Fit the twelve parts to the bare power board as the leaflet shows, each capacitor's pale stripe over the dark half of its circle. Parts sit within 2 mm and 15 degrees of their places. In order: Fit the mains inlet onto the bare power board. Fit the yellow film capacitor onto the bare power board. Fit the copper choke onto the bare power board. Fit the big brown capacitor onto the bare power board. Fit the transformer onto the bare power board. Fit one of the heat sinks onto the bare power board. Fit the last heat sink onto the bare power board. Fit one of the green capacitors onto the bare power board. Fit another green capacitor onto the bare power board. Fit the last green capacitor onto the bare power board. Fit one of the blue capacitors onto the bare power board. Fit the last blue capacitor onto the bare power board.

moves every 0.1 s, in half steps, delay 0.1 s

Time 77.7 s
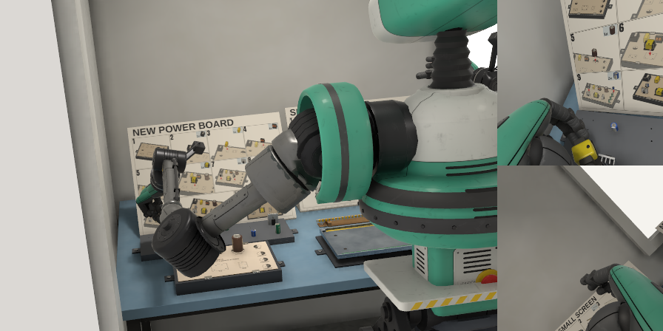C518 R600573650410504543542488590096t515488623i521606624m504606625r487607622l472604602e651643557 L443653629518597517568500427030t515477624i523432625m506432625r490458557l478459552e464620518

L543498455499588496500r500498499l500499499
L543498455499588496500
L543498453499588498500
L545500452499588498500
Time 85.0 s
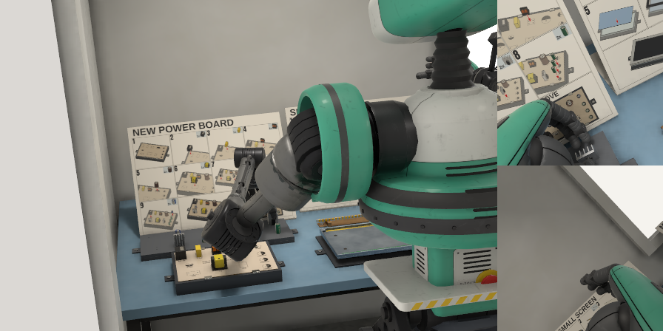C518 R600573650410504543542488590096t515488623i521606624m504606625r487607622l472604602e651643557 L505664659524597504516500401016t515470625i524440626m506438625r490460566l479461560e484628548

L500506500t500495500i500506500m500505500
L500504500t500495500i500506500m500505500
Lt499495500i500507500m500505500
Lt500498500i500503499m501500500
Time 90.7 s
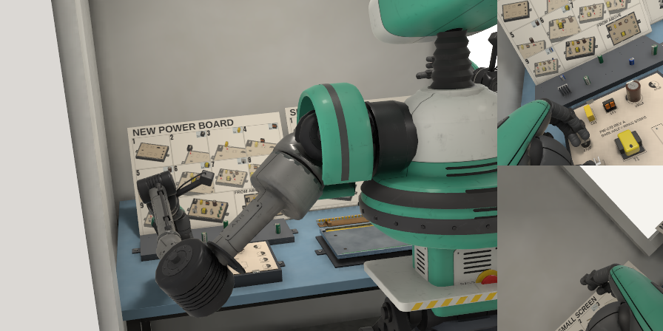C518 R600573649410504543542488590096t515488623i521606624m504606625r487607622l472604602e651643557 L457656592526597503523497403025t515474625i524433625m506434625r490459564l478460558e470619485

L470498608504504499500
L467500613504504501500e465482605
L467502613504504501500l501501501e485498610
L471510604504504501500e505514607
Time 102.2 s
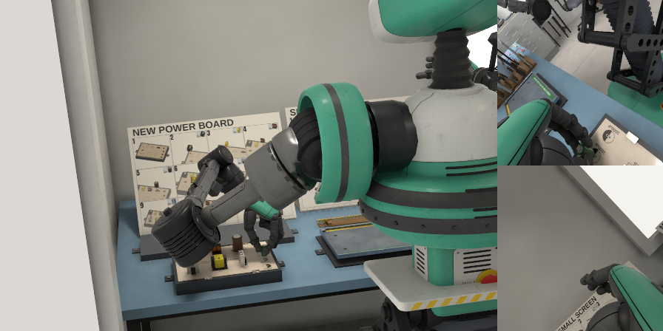C518 R600573650410504543542488590096t515488623i521606624m504606625r487607622l472604602e651643557 L498661599498600500402498518004t515464624i524445625m506445625r490457556l478458551e464618525

L498500499502506493500
L493502498504512486500
L493506498503510489500
L498510499
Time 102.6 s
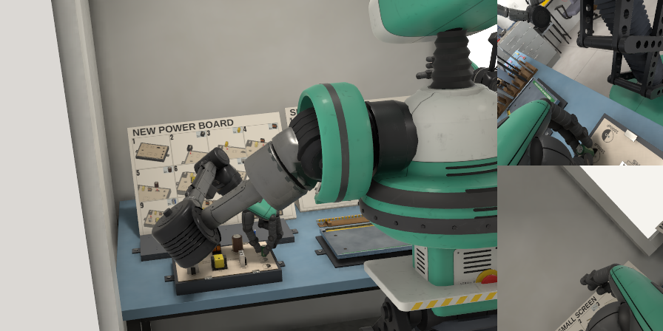C518 R600573650410504543542488590096t515488623i521606624m504606625r487607622l472604602e651643557 L498662599504600502403503523004t515464624i524445625m506445625r490457556l478458551e464618525

L500510500
L500510500
hold
hold
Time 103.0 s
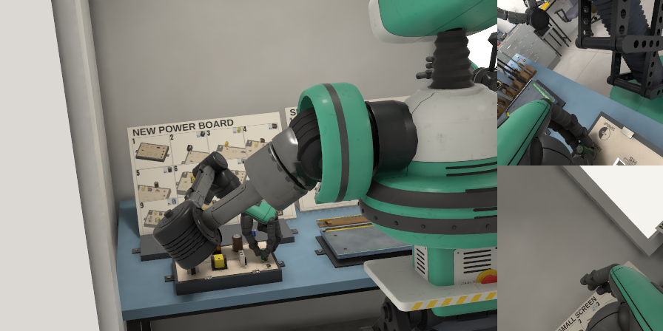C518 R600573650410504543542488590096t515488623i521606624m504606625r487607622l472604602e651643557 L498664599504600502403504523004t515464624i524445625m506445625r490457556l478458551e465619525

hold
Lt500495498i499502499m500503498
Lt501500500i500501500m500501500
Lt500501500i500499500m500499500
L500498500t500501500i500498500m500498500
Lt500502500i500497500m500497500
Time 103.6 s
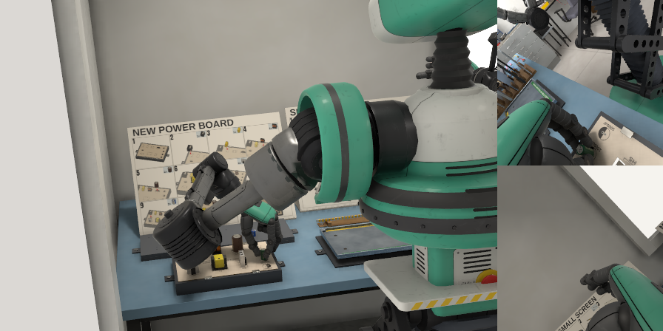C518 R600573650410504543542488590096t515488623i521606624m504606625r487607622l472604602e651643557 L498664599504600502403504523006t516465624i524445625m506444626r490457556l478458551e465619525

Lt500503500i500497500m500497500
L500496500t500508500i500491500m500490500r500502503l501502502
L499492498t500506500m500492500r500503504l500501503
L499484498r500502507l501502506
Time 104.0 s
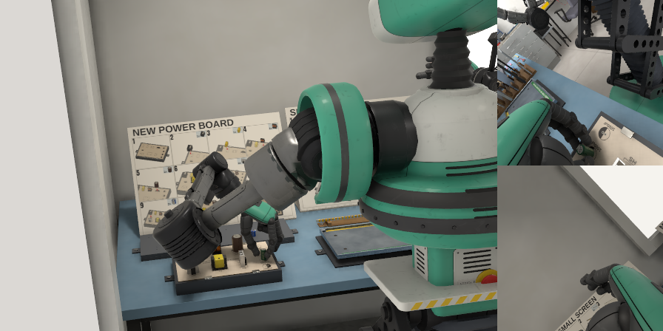C518 R600573650410504543542488590096t515488623i521606624m504606625r487607622l472604602e651643557 L498663599504600502403504523015t516469624i524440625m506439626r490457556l478458551e465619525

L498478501i500497500l500501504
L489464511500492500500r500501503
L476456525500482500500r500500502l500500502
L455462546501466502500r500500502
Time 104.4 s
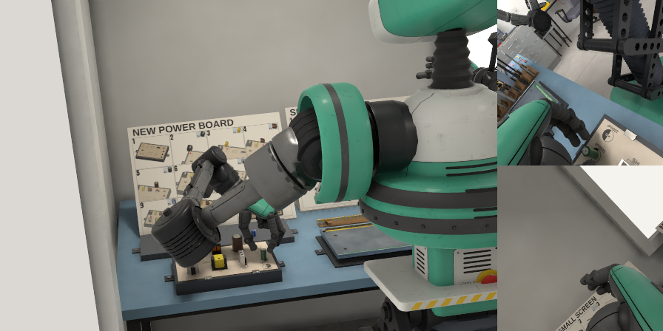C518 R600573650410504543542488590096t515488623i521606624m504606625r487607622l472604602e651643557 L497659600504600502403504522025t516473624i524433625m506433626r490460563l478460557e464618526

L437478563499452502500r500500502
L423492575499442502500r500500502l501500501
L417498583499438502500
L414506586499436502500
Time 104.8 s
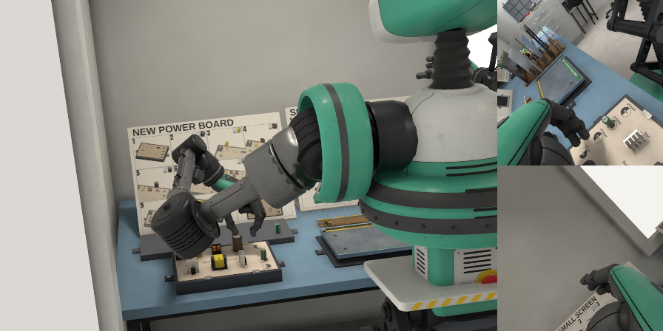C518 R600573650410504543542488590096t515488623i521606624m504606625r487607622l472604602e651643557 L483654613502600502401502487025t516473624i524433625m506433626r490460566l479460559e464615531

L416514586497436503500l500501501
L422528578497440503500
L432536569499448504500
L450534551501462504500
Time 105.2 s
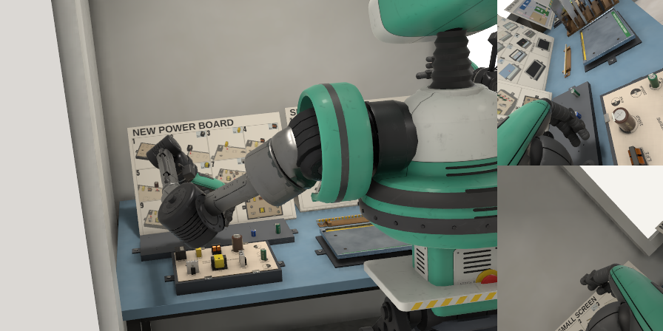C518 R600573650410504543542488590096t515488623i521606624m504606625r487607622l472604602e651643557 L467657629501600500415501448025t516473624i524433625m506433626r490460566l479461560e467615541

L468524534501474504500
L483512515t499500500
L495504505501496502500
hold
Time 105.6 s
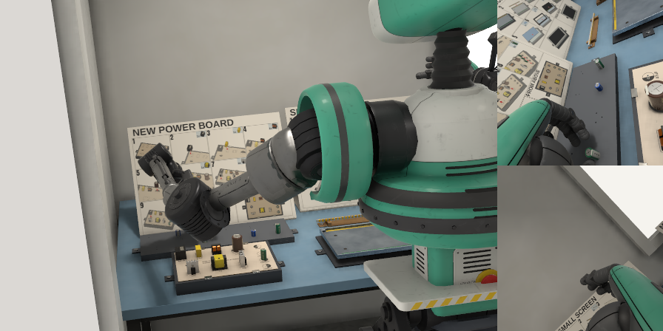C518 R600573650410504543542488590096t515488623i521606624m504606625r487607622l472604602e651643557 L461661635499600500424499435025t515473624i524433625m506433626r490460566l479461560e469614544

hold
hold
L502512499t500496500i500504500m500506499
L502522499500502500500
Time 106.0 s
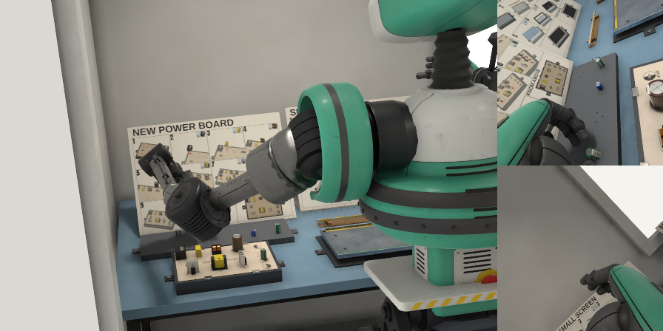C518 R600573650410504543542488590096t515488623i521606624m504606625r487607622l472604602e651643557 L461661635499600500424499435025t515473624i524433625m506433626r490460566l479461560e469614544

L504526499t500496500i500504500m500505500
L500520500t500497500i500504500m500504500
L500514500t500497500i500504500m500504500
L500506500t500497500i500504500m500505500
